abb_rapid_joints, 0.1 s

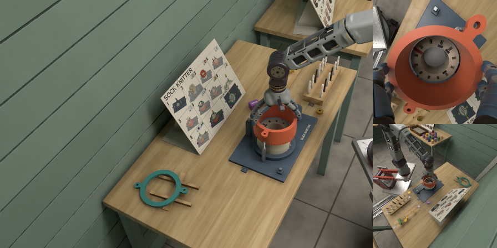R joints 20 10 117 0 52 -20, 722 -148 172, 0 1 -100, 100 -1 0, 126, tips 19 -83 141, 18 84 140, -18 84 140, -18 -83 141. Torso joints 312. Camera 1029 940 1335, 2 -69 -72, -99 8 -10
MoveAbsJ [20.0,10.4,117.4,0.4,52.3,-19.8], vmax, fine, tool0;
g_MoveTo 126.1;
Set_thumb [18.8,-82.9,140.9];
Set_index [18.4,84.1,140.2];
Set_middle [-18.4,84.1,140.3];
Set_ring [-18.4,-83.4,140.7];
Set_torso [312.0];

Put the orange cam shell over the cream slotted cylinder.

MoveAbsJ [20.0,10.4,117.5,0.3,52.3,-19.8], vmax, fine, tool0;
g_MoveTo 126.0;
Set_thumb [18.8,-57.9,148.9];
Set_index [18.4,49.2,150.0];
Set_middle [-18.4,49.1,150.3];
Set_ring [-18.4,-49.4,149.7];
